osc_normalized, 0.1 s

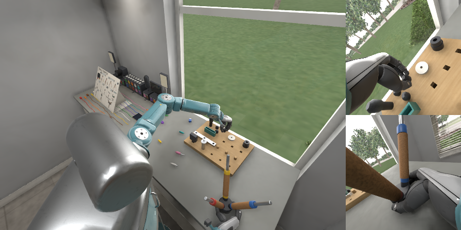R 458 156 17, -3 93 -36, 100 3 0, 60, tips 15 9 124, 24 85 126, 7 83 125. L 511 606 77, 1 -1 -100, -82 -57 0, 16, tips 15 -30 125, 24 -60 125, 7 -61 126. Base. Camera 286 -167 863, -11 75 -65, 99 9 -6

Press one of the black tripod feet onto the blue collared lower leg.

[0.000, 0.000, 0.000, 0.000, 0.000, 0.000, 0.06, 0.000, 0.000, 0.000, 0.000, 0.000, 0.000, 0.000, 0.000, 0.000, -0.005, -0.003, 0.006, 0.000, 0.000, 0.000, 0.98, 0.000, 0.000, 0.000, 0.000, 0.000, 0.000, 0.000, 0.000, 0.000, 0.000, 0.000, 0.000]
